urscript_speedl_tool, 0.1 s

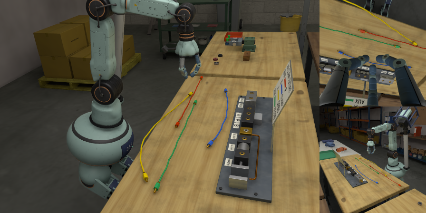R 82 485 1221, 0 100 0, 55 0 84, 19, tips 0 -18 147, 15 9 146, -15 9 146. Base. Camera 706, -3 46 89, 100 8 0

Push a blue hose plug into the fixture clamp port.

speedl(in_tool([0.003, 0.002, 0.087, 0.00, 0.00, 0.00]), a=5)
rq_move(220)
set_thumb([0.000, 0.000, 0.000])
set_index([0.000, 0.000, 0.000])
set_middle([0.000, 0.000, 0.000])
set_base([0.000, 0.000, 0.00])
